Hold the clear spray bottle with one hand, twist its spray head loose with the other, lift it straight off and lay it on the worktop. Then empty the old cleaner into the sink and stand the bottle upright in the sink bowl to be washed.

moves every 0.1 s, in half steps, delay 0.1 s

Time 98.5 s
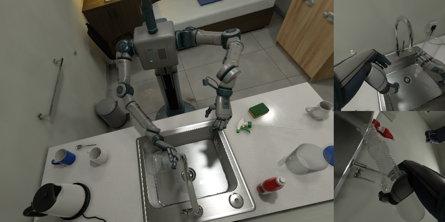C557 R462706302494501400594466494048t520514622i521579623m504576624r487594621l470588605e392701422 L514675341454588492481500598059t515489622i521415623m504415623r487415619l472414605e555654451

hold
hold
hold
hold
hold
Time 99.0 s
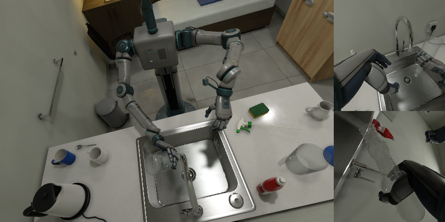C557 R462706302494501400594466494048t520514622i521579623m504576624r487594621l470588605e392701422 L514675341454588492481500598059t515489622i521415623m504415623r487415619l472414605e555654451

hold
hold
hold
hold
hold
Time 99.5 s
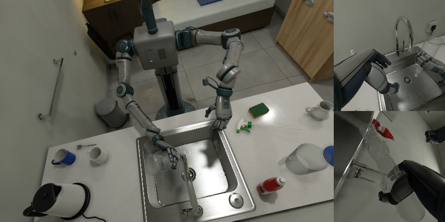C557 R462706302494501400594466494048t520514622i521579623m504576624r487594621l470588605e392701422 L514675341454588492481500598059t515489622i521415623m504415623r487415619l472414605e555654451

hold
hold
hold
hold
hold
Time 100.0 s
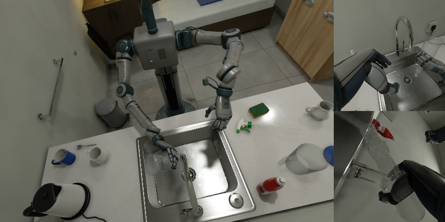C557 R462706302494501400594466494048t520514622i521579623m504576624r487594621l470588605e392701422 L514675341454588492481500598059t515489622i521415623m504415623r487415619l472414605e555654451

hold
hold
hold
hold
hold
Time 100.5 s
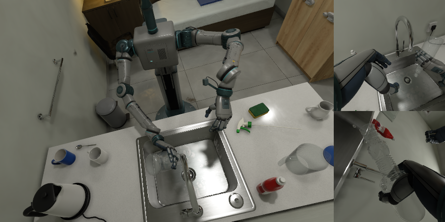C557 R462706302494501400594466494048t520514622i521579623m504576624r487594621l470588605e392701422 L514675341454588492481500598059t515489622i521415623m504415623r487415619l472414605e555654451

hold
hold
hold
hold
hold
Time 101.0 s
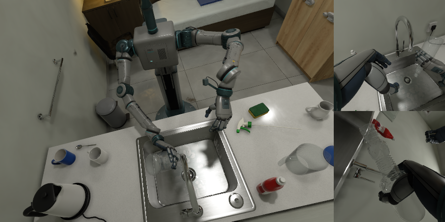C557 R462706302494501400594466494048t520514622i521579623m504576624r487594621l470588605e392701422 L514675341454588492481500598059t515489622i521415623m504415623r487415619l472414605e555654451

hold
hold
hold
hold
hold
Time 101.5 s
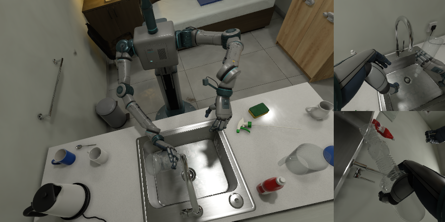C557 R462706302494501400594466494048t520514622i521579623m504576624r487594621l470588605e392701422 L514675341454588492481500598059t515489622i521415623m504415623r487415619l472414605e555654451

hold
hold
hold
hold
hold
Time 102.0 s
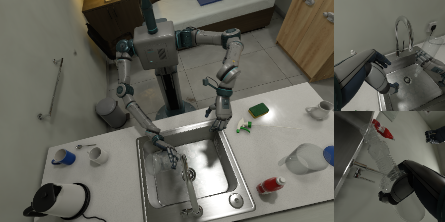C557 R462706302494501400594466494048t520514622i521579623m504576624r487594621l470588605e392701422 L514675341454588492481500598059t515489622i521415623m504415623r487415619l472414605e555654451

hold
hold
hold
hold
hold
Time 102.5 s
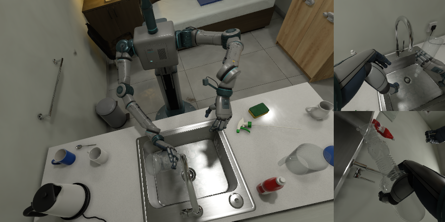C557 R462706302494501400594466494048t520514622i521579623m504576624r487594621l470588605e392701422 L514675341454588492481500598059t515489622i521415623m504415623r487415619l472414605e555654451

hold
hold
hold
hold
hold
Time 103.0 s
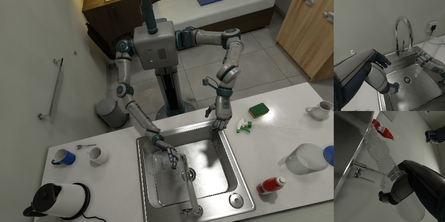C557 R462706302494501400594466494048t520514622i521579623m504576624r487594621l470588605e392701422 L514675341454588492481500598059t515489622i521415623m504415623r487415619l472414605e555654451

hold
hold
hold
hold
hold
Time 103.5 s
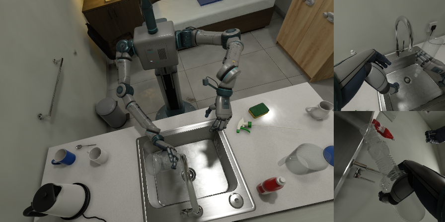C557 R462706302494501400594466494048t520514622i521579623m504576624r487594621l470588605e392701422 L514675341454588492481500598059t515489622i521415623m504415623r487415619l472414605e555654451

hold
hold
hold
hold
hold
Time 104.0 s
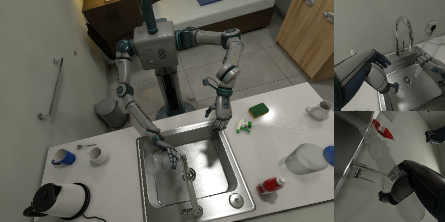C557 R462706302494501400594466494048t520514622i521579623m504576624r487594621l470588605e392701422 L514675341454588492481500598059t515489622i521415623m504415623r487415619l472414605e555654451

hold
hold
hold
hold
hold
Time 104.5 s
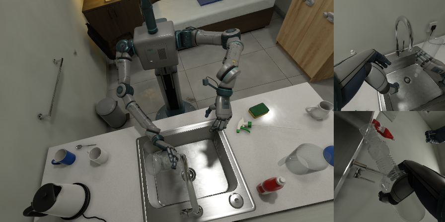C557 R462706302494501400594466494048t520514622i521579623m504576624r487594621l470588605e392701422 L514675341454588492481500598059t515489622i521415623m504415623r487415619l472414605e555654451

hold
hold
hold
hold
hold
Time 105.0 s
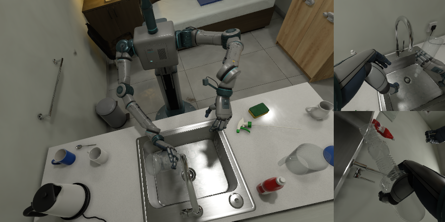C557 R462706302494501400594466494048t520514622i521579623m504576624r487594621l470588605e392701422 L514675341454588492481500598059t515489622i521415623m504415623r487415619l472414605e555654451

hold
hold
hold
hold
hold
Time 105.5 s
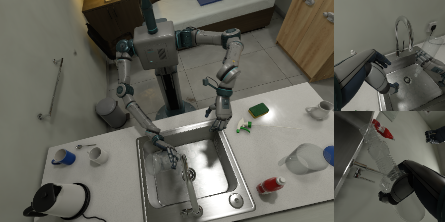C557 R462706302494501400594466494048t520514622i521579623m504576624r487594621l470588605e392701422 L514675341454588492481500598059t515489622i521415623m504415623r487415619l472414605e555654451

hold
hold
hold
hold
hold
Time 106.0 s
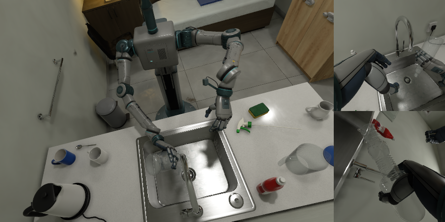C557 R462706302494501400594466494048t520514622i521579623m504576624r487594621l470588605e392701422 L514675341454588492481500598059t515489622i521415623m504415623r487415619l472414605e555654451

hold
hold
hold
hold
hold
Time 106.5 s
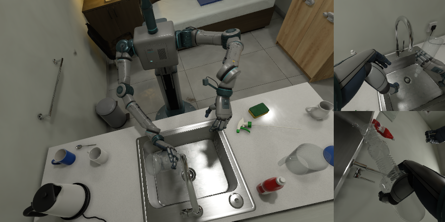C557 R462706302494501400594466494048t520514622i521579623m504576624r487594621l470588605e392701422 L514675341454588492481500598059t515489622i521415623m504415623r487415619l472414605e555654451

hold
hold
hold
hold
hold
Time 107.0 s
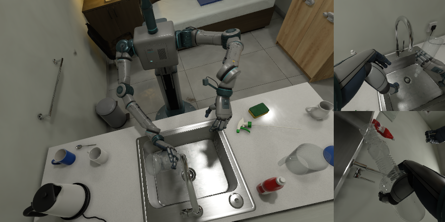C557 R462706302494501400594466494048t520514622i521579623m504576624r487594621l470588605e392701422 L514675341454588492481500598059t515489622i521415623m504415623r487415619l472414605e555654451

hold
hold
hold
hold
hold
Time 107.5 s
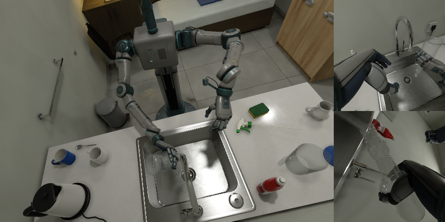C557 R462706302494501400594466494048t520514622i521579623m504576624r487594621l470588605e392701422 L514675341454588492481500598059t515489622i521415623m504415623r487415619l472414605e555654451

R490498493508498488500
R479496485517498472500
R467496478525498457500
R462496474530496448500
R462494474533496445500
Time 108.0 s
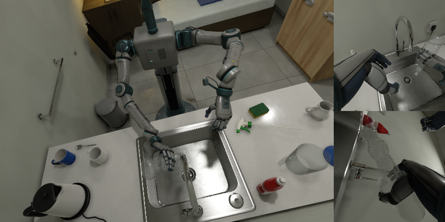C557 R458706299497513401586450491048t520514622i521579623m504576624r487594621l470588605e391699420 L514675341454588492481500598059t515489622i521415623m504415623r487415619l472414605e555654451

R470494481533498445500
R477496485534500443500
R486498490533500445500e503506503
R496498499532500447500e502518507
R507504511532502447500
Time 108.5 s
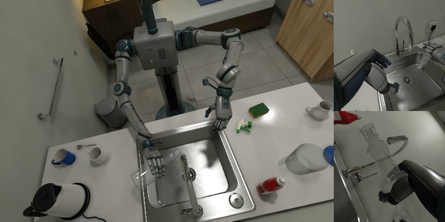C557 R451706294514540410550418471048t520514622i521579623m504576624r487594621l470588605e391695419 L514675341454588492481500598059t515489622i521415623m504415623r487415619l472414605e555654451

R526508524530504448500
R543514538527506450500e502538515
R551518546527508450500e502532515
R552520549530508448500e504528514
R554520549530506448500e511526514
